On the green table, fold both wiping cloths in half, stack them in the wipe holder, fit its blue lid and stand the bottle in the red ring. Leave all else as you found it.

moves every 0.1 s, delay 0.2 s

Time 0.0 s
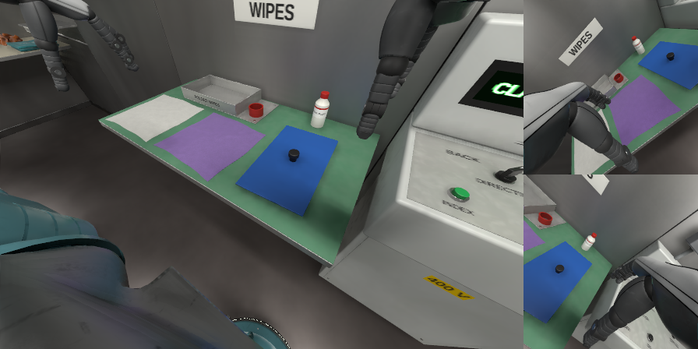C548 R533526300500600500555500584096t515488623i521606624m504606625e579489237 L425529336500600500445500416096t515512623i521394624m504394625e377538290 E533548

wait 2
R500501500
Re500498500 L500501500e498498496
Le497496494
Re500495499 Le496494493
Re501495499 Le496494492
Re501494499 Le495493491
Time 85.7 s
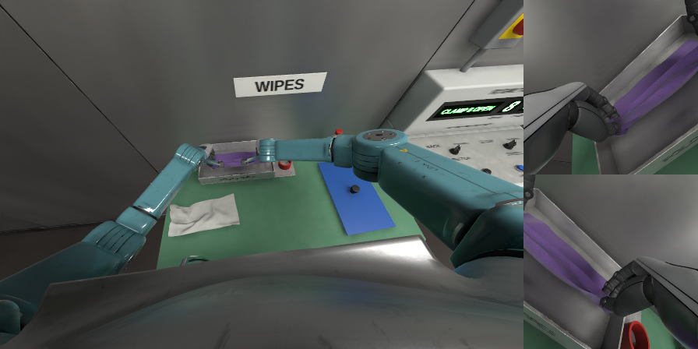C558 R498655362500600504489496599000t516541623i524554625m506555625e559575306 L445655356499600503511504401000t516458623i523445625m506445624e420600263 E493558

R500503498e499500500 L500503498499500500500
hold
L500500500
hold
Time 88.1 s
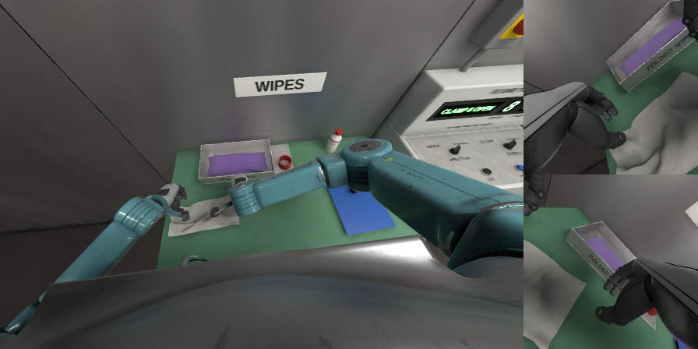C558 R477649312500600501480499598032t515523624i524571626m506571625e552581301 L425648303500600502520502402032t515477625i524430625m506430625e394596214 E493558

R485517467e480515483 L486518464
R489513476e485511486 L489513475
R495507488 L494507487
R499503497
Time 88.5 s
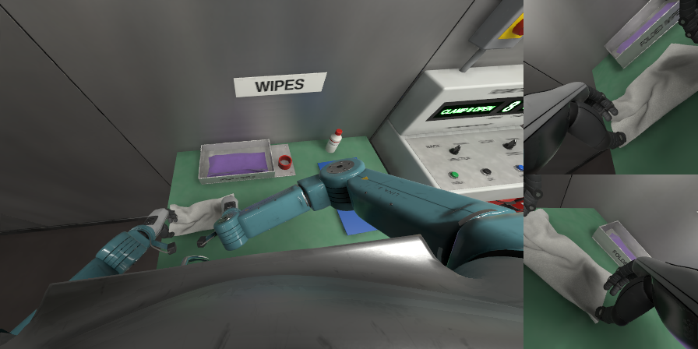C558 R471656299500600501480499598032t515523624i524571626m506571625e545587296 L420655288500600502520501402032t515477625i524430625m506430625e390590203 E493558

L500501500
R500500500
R500500500 L500501500
R499506500 L500506500499500501500
R499512500 L500513501
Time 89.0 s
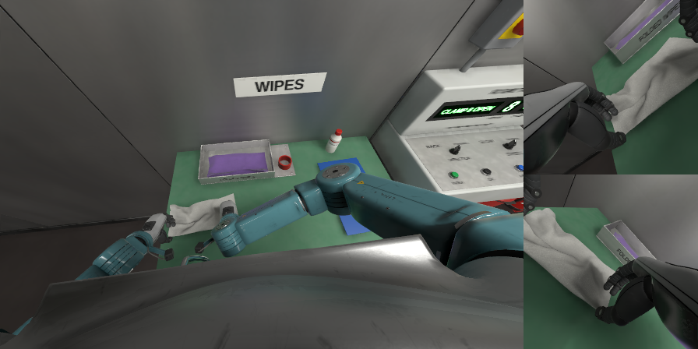C558 R470657297500600501480499598032t515523624i524571626m506571625e543588293 L419657286500600501520501402032t515477625i524430625m506430625e390588200 E493558

R499514501 L500515502
R499513501 L499514501
R499511500 L499511500
R500508500 L500508500
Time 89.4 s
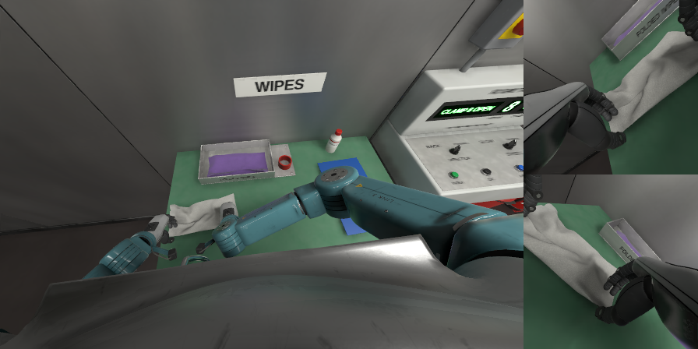C558 R470662297500600501480499598032t515523624i524571626m506571625e542590291 L418662287499600500520500402032t515477625i524430625m506430625e392591200 E493558

R500505500 L500506500
R501505500 L500505500
R501504500
L500504499m500499501
